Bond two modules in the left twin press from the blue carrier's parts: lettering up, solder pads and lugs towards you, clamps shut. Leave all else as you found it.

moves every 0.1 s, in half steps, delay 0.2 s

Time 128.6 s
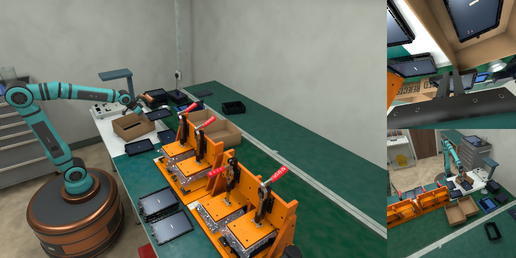C532 R416706614549582530449500586009

R473510358
R473514358
R472520361
R472526361
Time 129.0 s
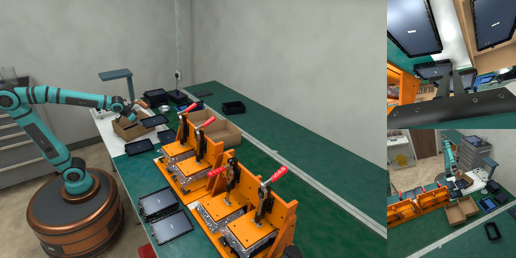C532 R411707591549582530448500586009

R475528362
R476532364
R478532364
R479534366
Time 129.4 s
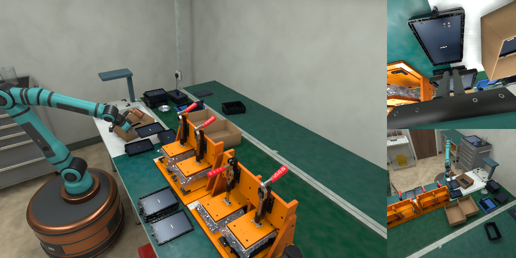C532 R406711568549582530448500586009

R483534364
R486534362
R491532359
R497530356
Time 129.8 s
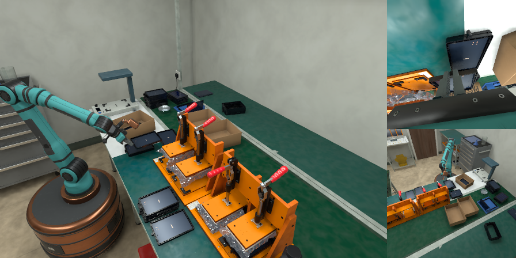C532 R402717546549582530448500586009

R506524355
R514520355
R524514356
R531510359
